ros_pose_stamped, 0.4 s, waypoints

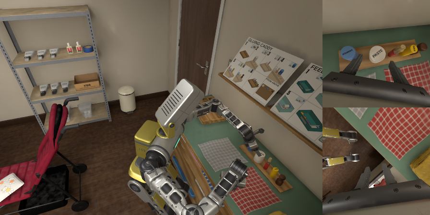R 429 -77 172, -3 15 -99, 98 18 0, 34. L 570 318 113, 55 22 -81, 36 -93 0, 75. Base. Camera 328 -710 1093, -32 73 -60, 91 41 0
right_pose: {position: {x: 0.4291, y: -0.0773, z: 0.1716}, orientation: {x: -0.637, y: -0.767, z: -0.048, w: 0.057}}
right_gripper: {position: 0.0340}
left_pose: {position: {x: 0.5702, y: 0.3184, z: 0.1129}, orientation: {x: -0.934, y: -0.173, z: -0.306, w: 0.059}}
left_gripper: {position: 0.0750}
base: {forward: 0.0000, left: 0.0000, turn_left: 0.000}

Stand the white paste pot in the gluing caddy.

right_pose: {position: {x: 0.4293, y: -0.0771, z: 0.1716}, orientation: {x: -0.637, y: -0.768, z: -0.048, w: 0.057}}
left_pose: {position: {x: 0.6074, y: 0.3301, z: 0.0563}, orientation: {x: -0.926, y: -0.203, z: -0.310, w: 0.069}}
